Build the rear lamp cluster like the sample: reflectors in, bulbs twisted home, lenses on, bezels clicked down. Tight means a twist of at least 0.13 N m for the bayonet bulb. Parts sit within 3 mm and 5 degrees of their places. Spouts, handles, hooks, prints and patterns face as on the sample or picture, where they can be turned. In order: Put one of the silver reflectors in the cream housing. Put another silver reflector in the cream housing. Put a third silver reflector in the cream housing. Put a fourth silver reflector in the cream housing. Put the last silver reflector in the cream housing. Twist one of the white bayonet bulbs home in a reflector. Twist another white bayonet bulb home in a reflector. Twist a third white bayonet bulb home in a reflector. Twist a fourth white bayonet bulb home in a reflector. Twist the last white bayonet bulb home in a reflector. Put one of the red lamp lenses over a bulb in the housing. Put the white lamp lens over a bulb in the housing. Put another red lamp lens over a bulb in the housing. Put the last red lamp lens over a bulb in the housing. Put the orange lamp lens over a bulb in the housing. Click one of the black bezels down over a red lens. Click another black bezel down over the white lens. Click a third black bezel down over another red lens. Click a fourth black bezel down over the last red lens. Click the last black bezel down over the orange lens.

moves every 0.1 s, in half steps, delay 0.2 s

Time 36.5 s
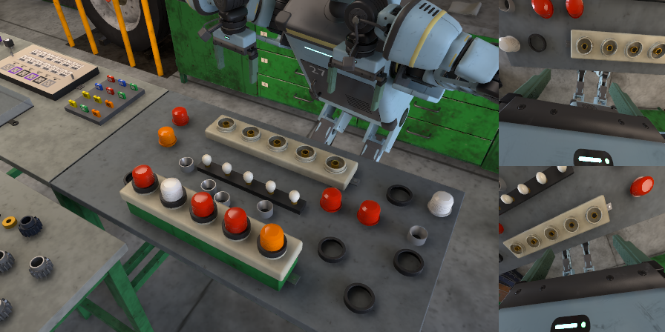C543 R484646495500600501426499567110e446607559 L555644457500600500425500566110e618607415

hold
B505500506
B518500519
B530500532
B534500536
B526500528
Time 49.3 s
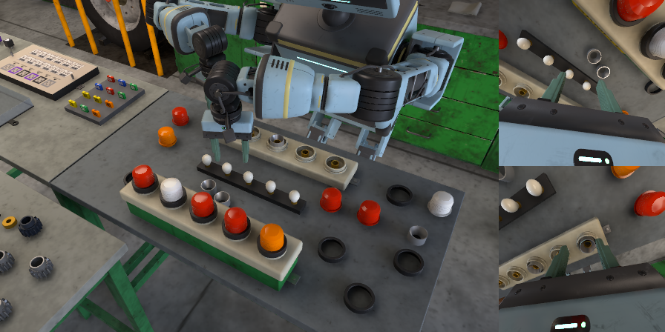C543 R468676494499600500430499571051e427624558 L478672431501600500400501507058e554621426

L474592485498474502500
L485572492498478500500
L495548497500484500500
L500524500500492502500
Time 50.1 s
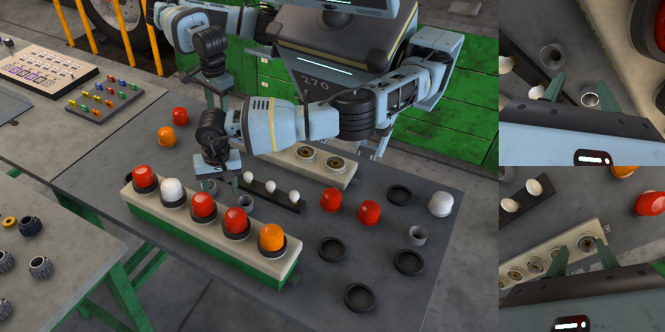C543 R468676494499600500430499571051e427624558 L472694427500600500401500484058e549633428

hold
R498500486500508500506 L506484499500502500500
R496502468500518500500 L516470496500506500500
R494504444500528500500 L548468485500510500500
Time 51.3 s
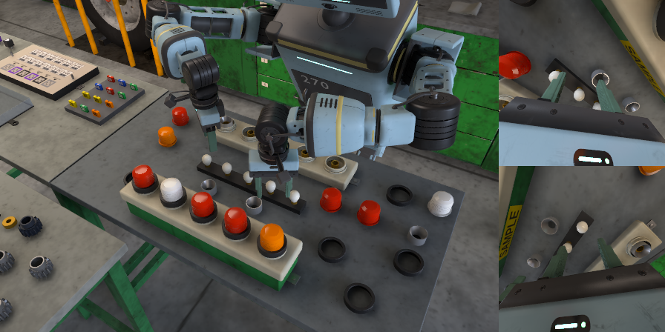C543 R464678456500600501479499598057e434622526 L511685416500600499400500505058e588623406

R489512405498538500500 L609496469500514498500e607498487
R489514405500538502500 L607498469500514498500e610498495
R489516405500536502500 L607500469500514500500
R489520407498536500500 L605502469500514500500
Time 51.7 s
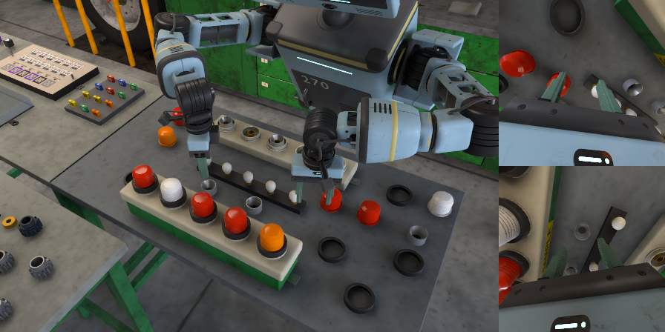C543 R462681435500600502508498600057e444624509 L535684409500600500401500516058e612623403

R490526413498536500500 L601500470500514498500
R489544421498536502500 L599504470500514498500
R490566427498536502500 L598508466500514498500e601516528
R487582439498532500500 L597514460502514498500
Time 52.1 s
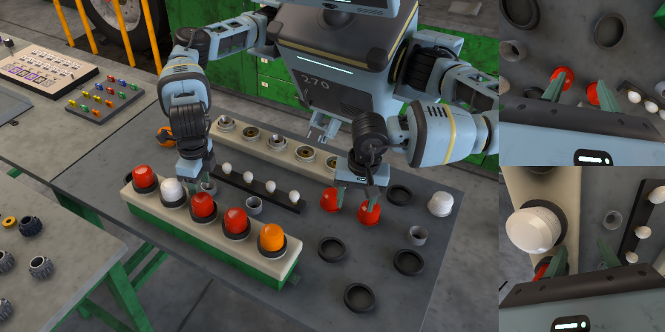C543 R460682419500600501534499594053e458628493 L558684404500600499404500527058e635628406

R494508489502500500500 L458502500502496500500 B500500500
hold
R494508487500498500497
L502502498
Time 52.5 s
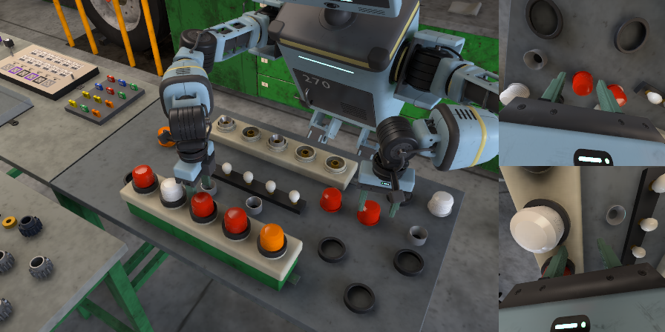C543 R460682418501600502536498593055e458628494 L559685403500600499404500528058e636628406

hold
R502506498
hold
R502504500
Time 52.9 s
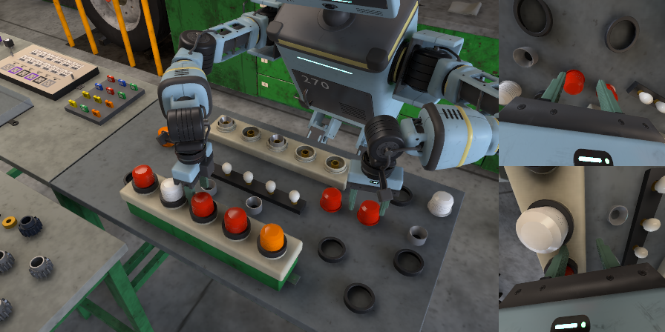C543 R460682418499600501536499593053e458628494 L559685403500600499404500527058e636628406

hold
R500502502
R500498502 L508498497
R499490504 L519494493500504500500
